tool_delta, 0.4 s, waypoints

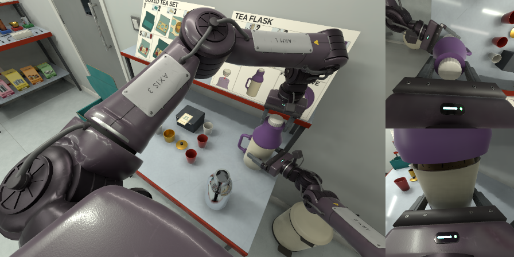R 287 607 418, -55 20 81, 82 0 57, 99. L 292 440 414, 0 100 0, -87 0 49, 69. Base. Head 41 48. Camera 699, 0 75 67, 100 0 0

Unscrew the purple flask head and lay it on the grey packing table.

R497499500500499500490 L505506436500500509490 B500500500
